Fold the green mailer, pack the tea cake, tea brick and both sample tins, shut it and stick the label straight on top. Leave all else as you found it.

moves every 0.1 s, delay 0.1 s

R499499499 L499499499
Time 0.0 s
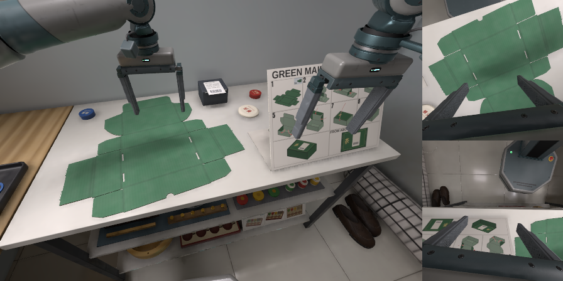C544 R570567327500600500401500489128e647514294 L464576362500600500401500488128e394521316 E494544

E509500
E531501
E563502
E596503
E622503
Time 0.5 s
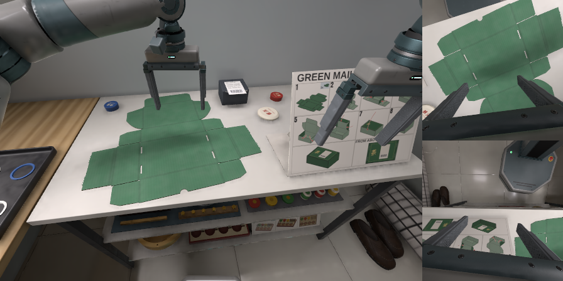C544 R590567310500600500401500511128e658513260 L494576368500600500401500511128e416520338 E506545

E638503
E642503
E634503
E613503
E582503
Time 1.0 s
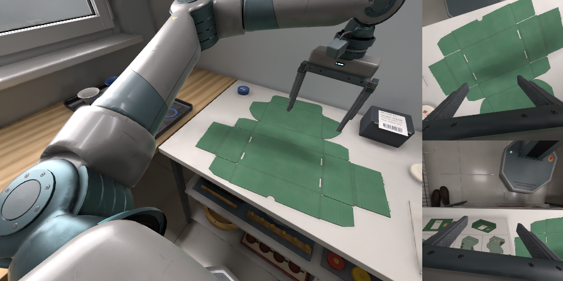C545 R623566231500600500433500574128e640513149 L590575339500600500433500574128e511520368 E548545

hold
hold
hold
hold
hold
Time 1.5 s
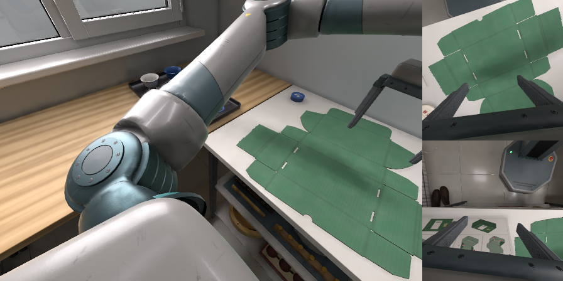C546 R622566212500600500446500584128e626513129 L607575323500600500446500584128e534520365 E557546

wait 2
R499498500
R499495500e501496501 L499495500e501497500
R499489500e501490501 L499489500e501491500
R498481500e501482502 L499481500e501483500
R498475500e501476502 L498475500e501478499
R498469500e501473502 L498469500e501473499
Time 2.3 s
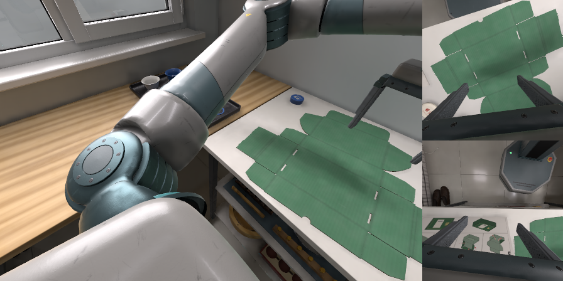C546 R622566212500600500446500584128e626513128 L607575323500600500446500584128e534520365 E557546

R499467500e501471502 L498467500e501472499
R499467500e501471502 L499468500e501472499
R499468501e501471502 L499469500e501472499
R499470501e501472502 L499471500e501473499
R498474500e501474502 L498473500e501475500
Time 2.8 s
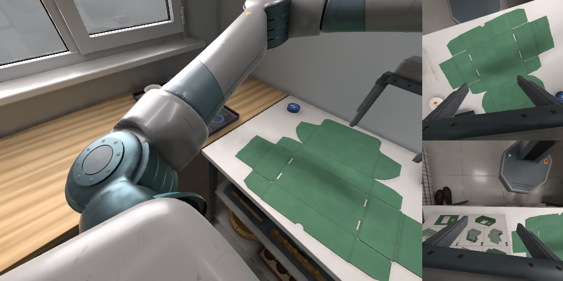C546 R622564212500600500446500584128e626512129 L607573323500600500446500584128e534519365 E557546

R498473500e501474502 L498473500e501475500
R498473500e501474502 L498473501e501475500
R499473500e501474502 L499474501e501475500
R499474500e501474502 L499474501e501476500
R499473500e501474502 L499473500e501475499
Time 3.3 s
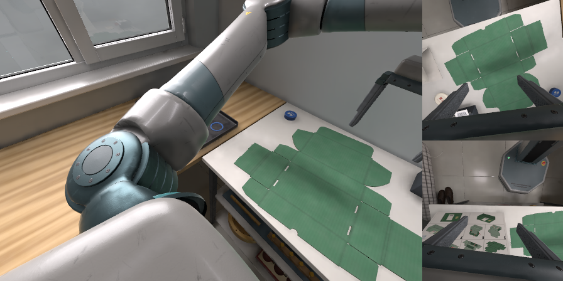C546 R622565212500600500446500584128e626512129 L607574323500600500446500584128e534519365 E557546

R498474500e501475502 L499474500e501476499
R498474500e501475502 L498474500e501477499
R498477501e502477502 L498478500e501479500
R499483501e502480501 L498483500e501482501
R499490501
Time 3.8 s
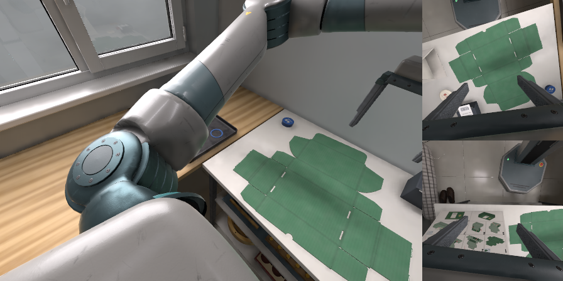C546 R622565212500600500446500584128e626513129 L606574323500600500446500584128e534519365 E557546

L499496500
hold
hold
R498498500
hold
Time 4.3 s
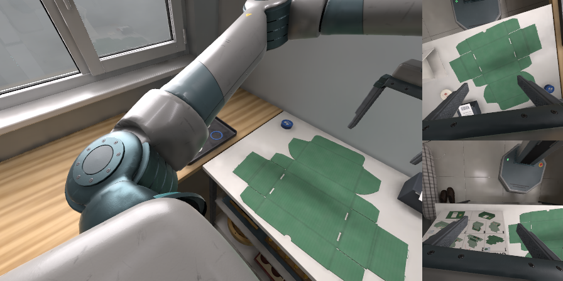C546 R622566212500600500446500584128e626513128 L606575323500600500446500584128e533520365 E557546

hold
B494504503
B483511509
B471519515
B461525520
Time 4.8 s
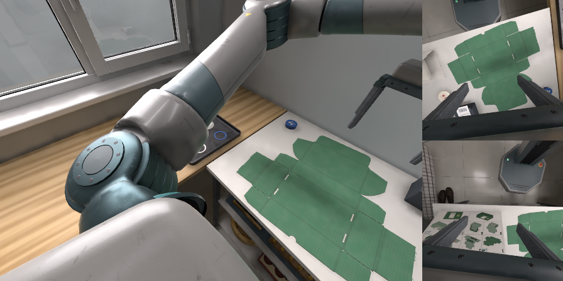C546 R621567212499600500446499584128e623513129 L605575323499600500446499584128e531520366 E557546

B454529523
B451530524
B454529523
B460525520
B470519516
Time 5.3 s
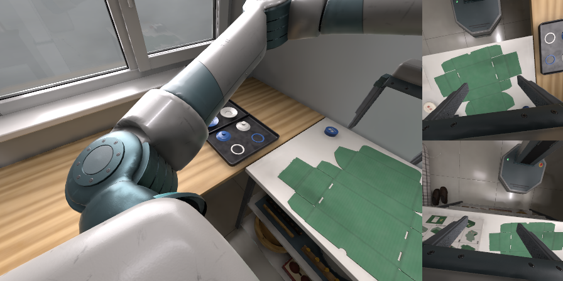C546 R622566212500600500446500584128e627513128 L607575323500600500446500584128e535520365 E557546

B482512510
hold
hold
hold
hold
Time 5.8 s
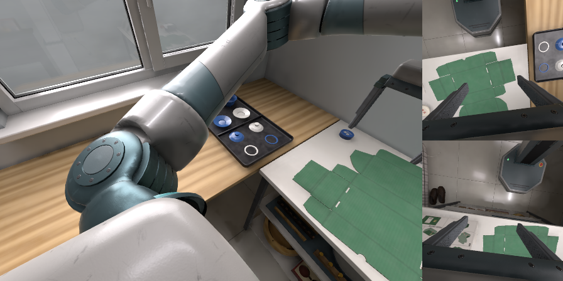C546 R622566212499600500446500584128e625513129 L607576323499600500446500584128e533520365 E557546

hold
hold
hold
hold
hold
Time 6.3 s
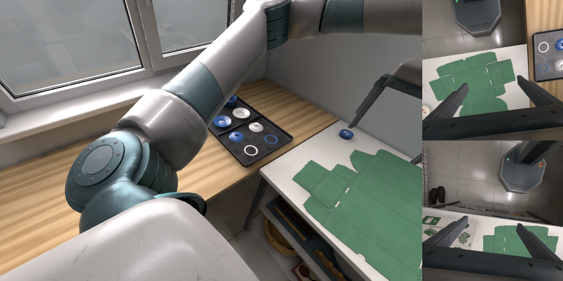C546 R622566212500600500446500584128e626513128 L607575323500600500446500584128e534520365 E557546

hold
hold
hold
E490500
E465501
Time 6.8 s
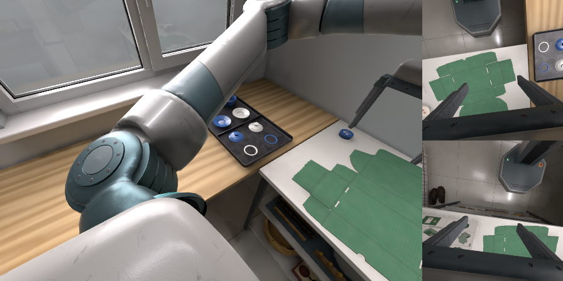C546 R622566213500600500445500584128e627513129 L606575324500600500445500584128e532520365 E557546

E432503
E400505
E377506
E365507
E367507
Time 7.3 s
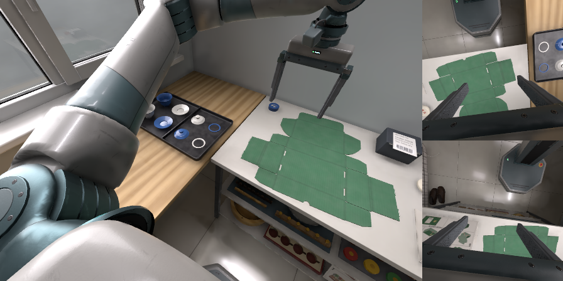C547 R614565275500600500411500545128e659512205 L544574363500600500411500545128e460519362 E527547

E382506
E411505
E446503
hold
hold
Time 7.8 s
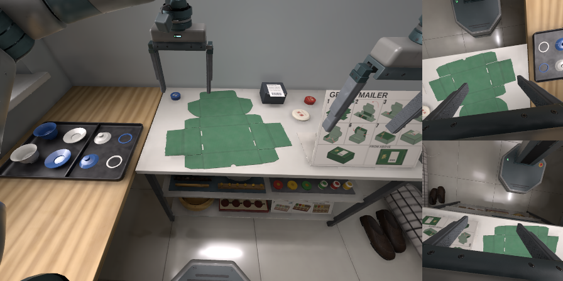C549 R582565319500600500400500501128e654512276 L481574368500600500400500501128e405519330 E501549

hold
hold
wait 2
R474497506504503509500 L479513504506509505460
R450495513508506519500 L459525510513519509460
R432491516509509526500e498503506 L449531517518525511460
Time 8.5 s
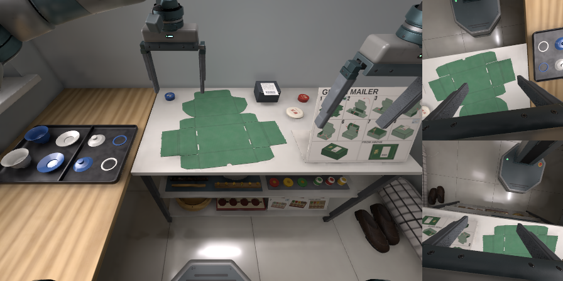C549 R576565321494600502400494502128e653512279 L476576368497600504400496505110e400520328 E500549

R426485516508509529500e498503506 L453527522521527511470
R426480513507509530500e498503506 L464521527522527510500
R428475510505509532500e499507507 L474515530523527510500
R431470507502509532500e499508508 L484508533524526509500
R433466504499509533500e498508509 L492501535525526508500
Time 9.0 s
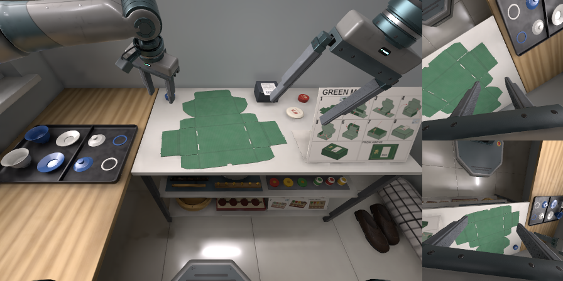C549 R546558328455588516413453513128e652513282 L459587380490592538412474540065e386526321 E500549

R435461501497508533500e498508509 L500493536526526507500
R438457499495508534500e497508510 L506488535526525507500
R443454497492507534500e497508510 L512482534526525507500
R447452496490507534500 L517478532526524508500
R453450496487507534500 L521473529527524508500
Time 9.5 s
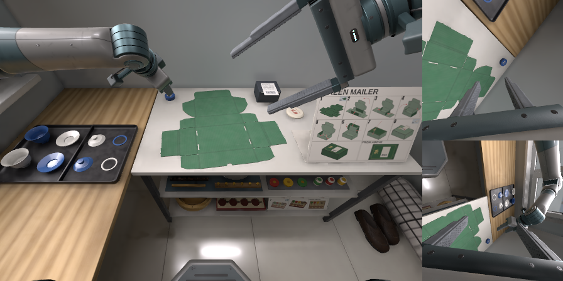C549 R519541328421558518447420527128e650515286 L461583396502570571436446554065e380531318 E500549

R458450497485507534500 L524470526527524508500e493509496
R465450499483506533500 L526468522527523509500e494509497
R471451500482505532500 L529467518527523510500e497510499
R477454503480505531500 L531466513527523511500e496513499
R481457506479505530500 L533467509527522511500e497512500
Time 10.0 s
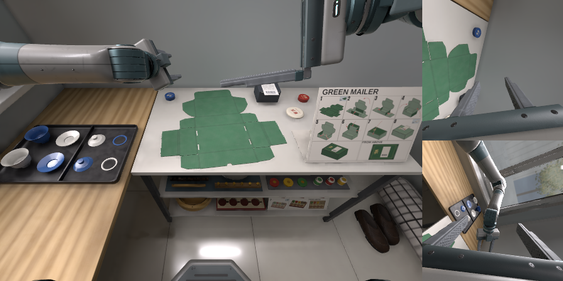C549 R503519328404519518492414551128e648515290 L472570407523539589464418545065e377534317 E500549

R486460510477505529500 L534468504527522512500e499513501
R490464513477505528500 L534471499527521513500e501513502
R495469518476505527500 L535474495527521514500e501513502
R498473521475505526500 L536478491527521515500
R501480525474505525500 L536483487526521516500
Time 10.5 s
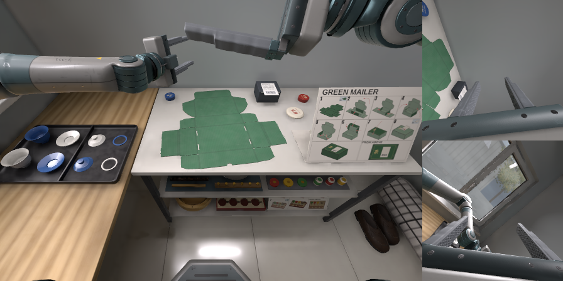C549 R498503334404485525529442576128e643512294 L487558408548510587493401515065e377538317 E500549

R504485528474505524500 L535488484526520516500
R506492532473505524500 L535494481525520517500
R508497534473506523500 L534500479525520518500
R509505536472506522500 L533507478525520519500
R510512537472507521500 L531514476524520520500
